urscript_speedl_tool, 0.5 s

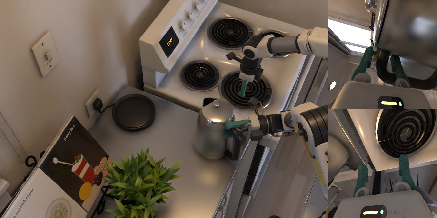R 277 1166 967, 0 100 0, 46 0 89, 72. L 187 1105 733, -99 1 -14, 0 100 0, 39. Camera 1290, -2 80 60, 100 2 0

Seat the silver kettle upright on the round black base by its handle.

speedl(in_tool([0.000, 0.000, 0.000, 0.00, 0.00, 0.00]), a=5) # right
rq_move(0) # right
speedl(in_tool([-0.001, 0.001, -0.001, 0.00, -0.01, 0.00]), a=5) # left
rq_move(255) # left
